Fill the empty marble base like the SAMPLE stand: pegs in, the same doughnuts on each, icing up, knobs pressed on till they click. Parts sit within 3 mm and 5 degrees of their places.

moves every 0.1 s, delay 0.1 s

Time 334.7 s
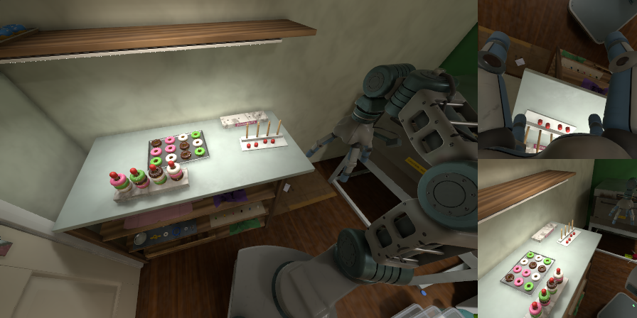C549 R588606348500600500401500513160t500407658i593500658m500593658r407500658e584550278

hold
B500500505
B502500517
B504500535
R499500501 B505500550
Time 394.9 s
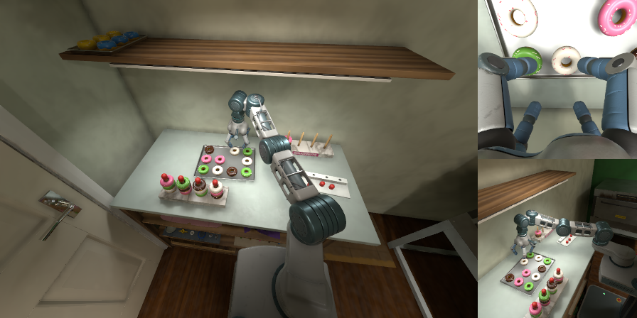C549 R498654421500599513436489576082t500449657i551500657m500550657r449500657e534608359

R490503498
R498500499500500499500
hold
R500500500
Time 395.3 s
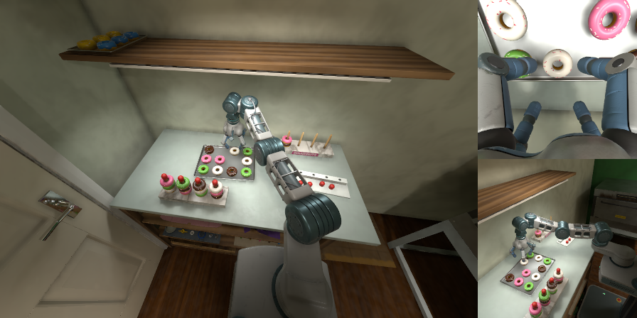C549 R494655421502599514436490576082t500449657i551500657m500550657r449500657e529611359

R501501500t500504500i495500500m500496500r505500500
R501505501e497500505
R500509500t500504500m500496500e496501506
R499511502t500504500i495500500m500496500r505500500e491503507
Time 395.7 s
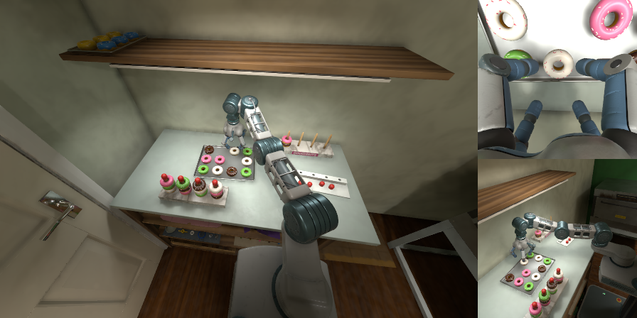C549 R495657421502599514436490576076t500453657i547500657m500547657r453500657e529611360

R500509503t500504500m500496500e484502506
R500509499t500504500i496500500m500496500r505500500e479504502
R500506495t500504500i496500500m500496500r504500500e485502498
Rt500504500i496500500m500496500r504500500
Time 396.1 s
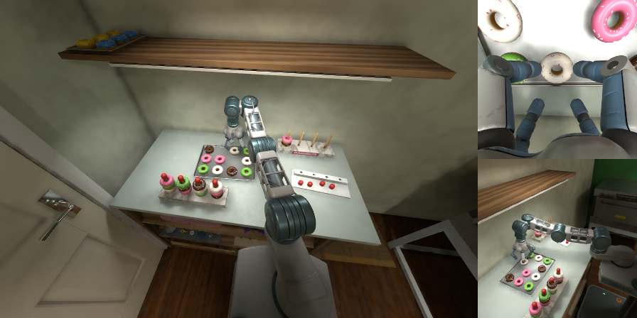C549 R494660421501599514435490576066t500457657i543500657m500543657r458500657e523612361

Rt500504500i496500500m500496500r504500500
Rt500504500i496500500m500496500r504500500
Ri496500500m500496500r504500500
Rt500504500i496500500r504500500
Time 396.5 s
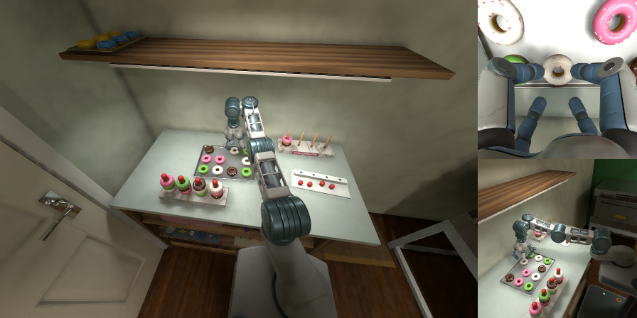C549 R495660421502599514436491576057t500463657i538500657m500538657r462500657e522613361

Rt500503501i496500501m500497501r504500501
R500500500t500503501i496500501m500497501r504500501
Rt500504500i495500500m500496500r505500500
Rt500505500i494500500m500495500r506500500
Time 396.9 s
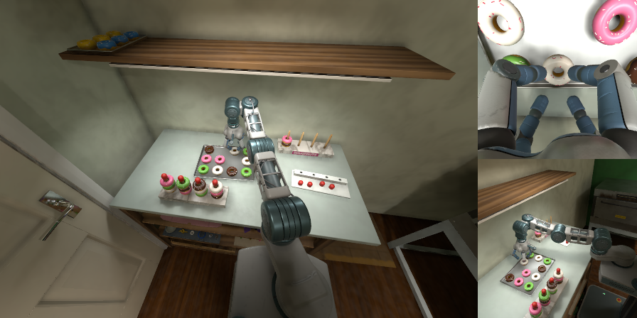C549 R495660421502599514436491576049t500466658i533500658m500535658r467500658e522613361

Rt500505500i494500500m500495500r506500500
Rt500505500i495500500m500495500r506500500
Rt500505500i494500500m500495500r506500500
Rt500505500i494500500m500495500r506500500
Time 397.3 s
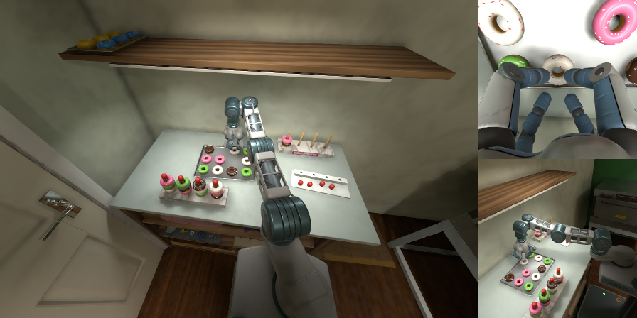C549 R495660421502599514436491576037t500473658i526500658m500529657r474500658e522613361

Rt500505500i494500500m500495500r506500500
Rt500505500i494500500m500495500r506500500
Rt500505500i494500500m500495500r506500500
Rt500505500i494500500m500495500r506500500
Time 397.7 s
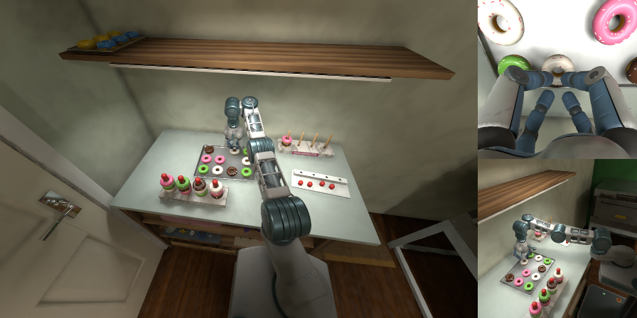C549 R495660421502599514436491576025t500479658i519500658m500523657r481500658e522613361

Rt500505500i494500500m500495500r506500500
Rt500505500i494500500m500495500r506500500
Rt500505500i494500500m500495500r506500500
Rt500505500i494500500m500495500r506500500
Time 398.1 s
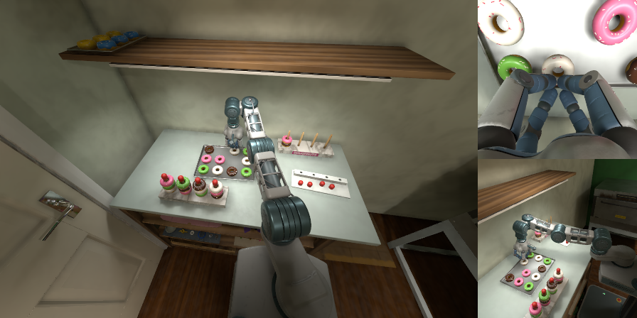C549 R495660421502599514436491576013t500486658i512500658m500517658r488500658e522613361

Rt500506500i494500500m500495500r506500500
R500498500t500493499i510500499m500505500r490500499
R500493500t500481499i522500498m500518499r478500498
R500488500t500473499i533500498m500529499r467500498
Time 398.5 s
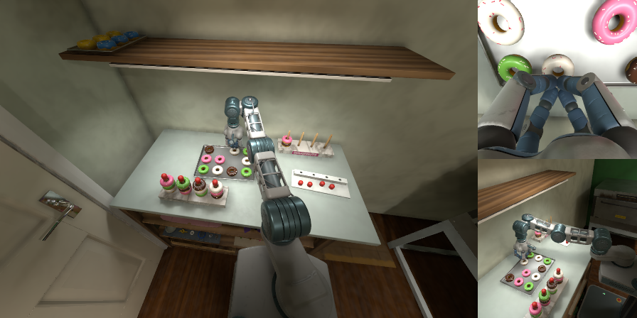C549 R495660421502599514436491576014t500484658i514500658m500517658r486500659e522612361

R500487500t500469500i535500500m500533500r465500500
R500490500t500477500i524500500r475500500
hold
hold
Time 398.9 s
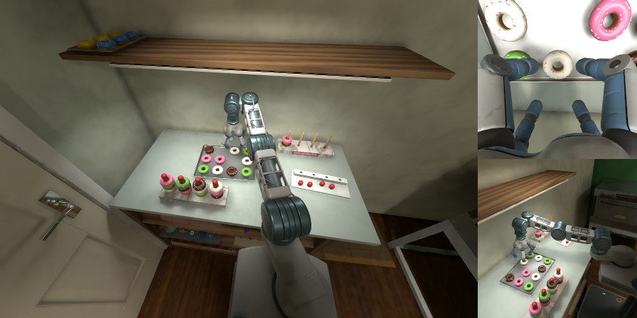C549 R495655421502599514436491576082t500449658i550500658m500550658r450500658e522608361

hold
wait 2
R499499499499500501500
R495498498498500502500
R491497497496499503500
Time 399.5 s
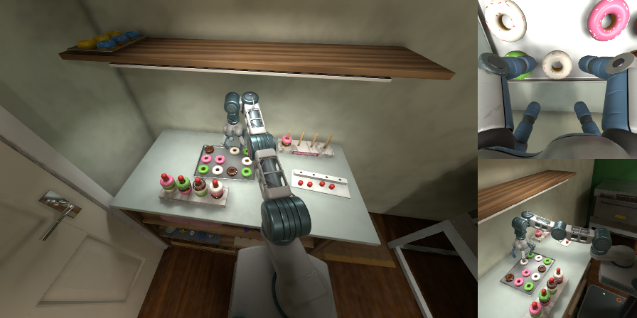C549 R494655421501599513436491576087t500447658i553500658m500553658r446500658e522607361

R488496496494499504500
R485495496494500505500
R484495495494500505500
R485495495494500506500
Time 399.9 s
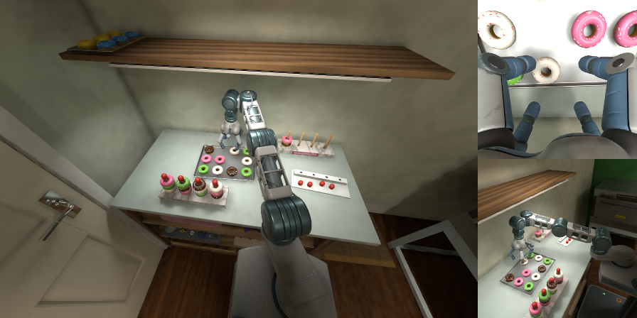C549 R488653419495600504436493576087t500447658i553500658m500553658r446500658e521600359

R488495495495500505500
R493497495497501504500e497473487
R498499494e498473488
R505501494e499472484
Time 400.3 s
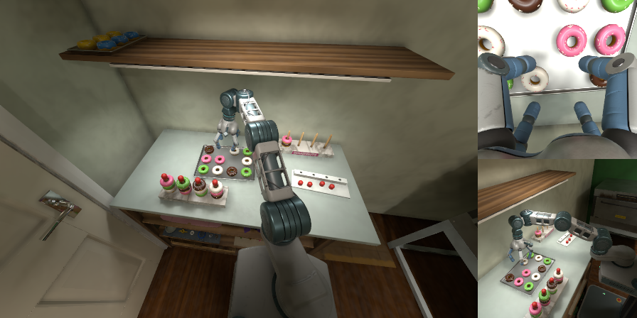C549 R484653416488599498437494577087t500447658i553500658m500553658r446500658e519588355

R512503491501501498500e499471483
R517504489501501496500e499474482
R521505488501500495500e499477482
R523505487501499494500
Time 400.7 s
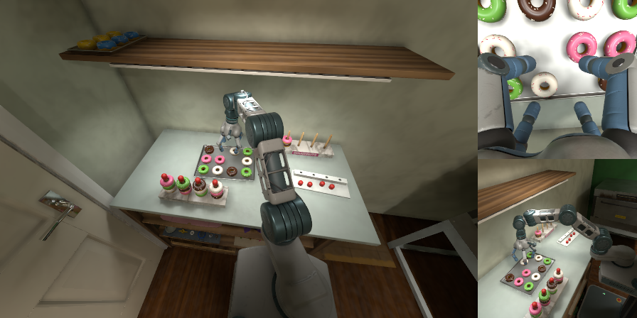C549 R490654412491600498437496578087t500447658i553500658m500553658r446500658e519577348

R521504488501499494500
R517502490501499494500
R512501493
R506501496500500498500
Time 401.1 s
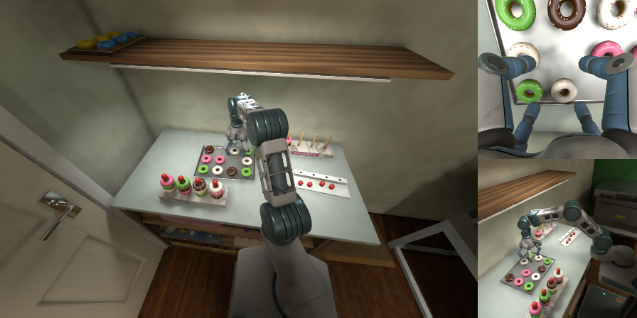C549 R498656407499600500436499577087t500447658i553500658m500553658r446500658e520570342

hold
R500500500500500499500
hold
hold
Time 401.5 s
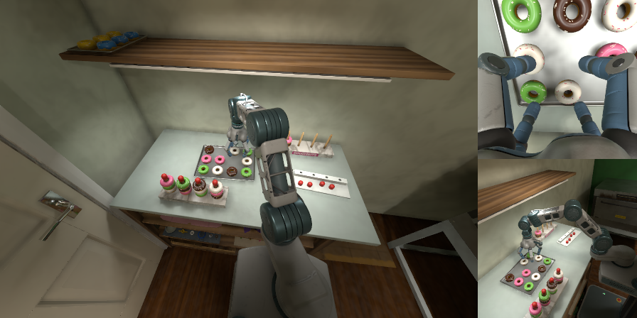C549 R499656407500600500436500577087t500447658i553500658m500553658r446500658e520569341

R498496508503500500500t500503499i496500499m500496499r504500499
R495493516505500499500t500506499i491500499m500491499r509500499
R492495523507500499500t500502500i497500500m500497500r503500500
R490498527508500499500t500499500i502500500m500502500r499500500
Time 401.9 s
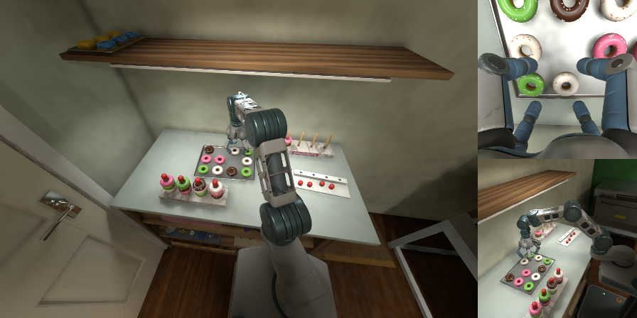C549 R498654411501600505436497576078t500451657i548500657m500548657r452500657e519570342

R492501524507499499500
R494503516505499499500
R497502508503500500500
hold
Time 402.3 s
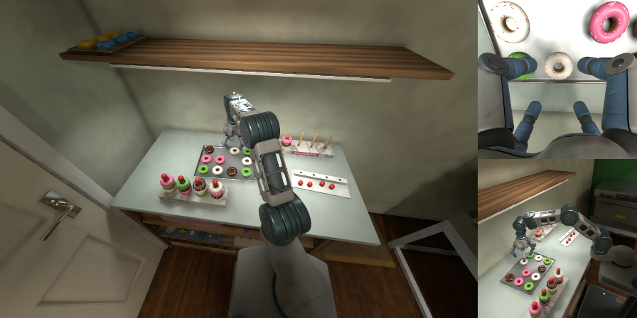C549 R495655420502599513435491575083t500449657i551500657m500551657r449500657e516574345

hold
hold
R500512500t500505500i495500500m500495500r505500500
R500524500
